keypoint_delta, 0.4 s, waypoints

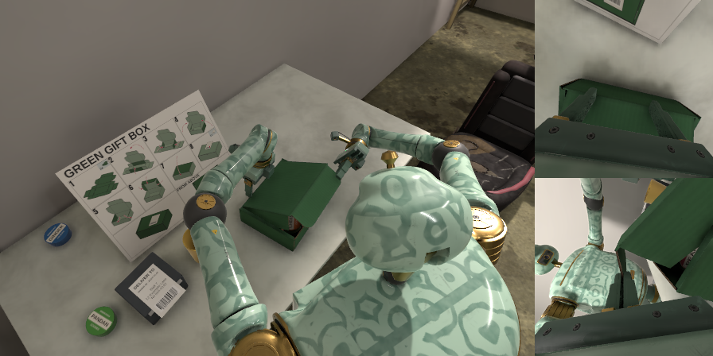R 211 785 622, -54 -1 -84, -42 87 26, 2. L -43 839 637, -9 99 5, 54 0 84, 90. Base. Camera 1835, -1 79 62, 100 1 0

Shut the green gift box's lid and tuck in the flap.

R491520505501509500495491504 L500508499505498506500501499 B500499500
